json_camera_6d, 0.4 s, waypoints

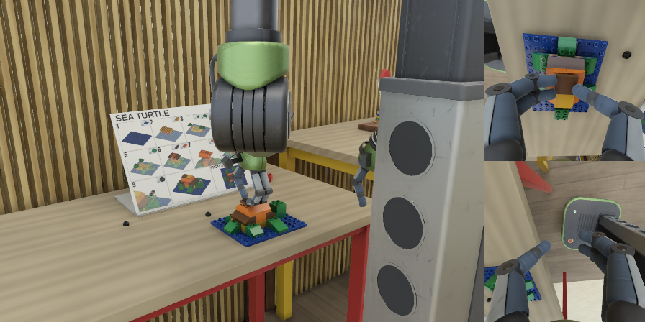R 313 104 951, 1 96 26, 56 21 -80, 42, tips 0 -30 145, 12 30 147, -12 29 146. L 18 101 990, -4 96 28, -57 -25 78, 21, tips 0 20 129, 12 -18 130, -12 -18 131. Base. Camera 438, -1 -96 -27
{"right": {"position": [0.313, 0.104, 0.951], "rotation": [0.831, -0.158, 0.534, 0.556, 0.213, -0.803], "gripper": 0.042, "thumb": [0.000, -0.030, 0.145], "index": [0.012, 0.030, 0.147], "middle": [-0.012, 0.029, 0.146]}, "left": {"position": [0.018, 0.101, 0.990], "rotation": [-0.822, 0.129, -0.554, -0.568, -0.250, 0.784], "gripper": 0.021, "thumb": [0.000, 0.020, 0.129], "index": [0.012, -0.018, 0.130], "middle": [-0.012, -0.018, 0.131]}, "base": [0.000, 0.000, 0.000]}

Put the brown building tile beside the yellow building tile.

{"right": {"position": [0.313, 0.104, 0.951], "rotation": [0.831, -0.157, 0.534, 0.556, 0.212, -0.803], "gripper": 0.043, "thumb": [0.000, -0.030, 0.145], "index": [0.012, 0.030, 0.147], "middle": [-0.012, 0.029, 0.146]}, "left": {"position": [0.019, 0.103, 0.991], "rotation": [-0.818, 0.118, -0.562, -0.573, -0.249, 0.781], "gripper": 0.006, "thumb": [0.000, 0.017, 0.128], "index": [0.012, -0.016, 0.129], "middle": [-0.012, -0.016, 0.130]}, "base": [0.000, 0.000, 0.000]}
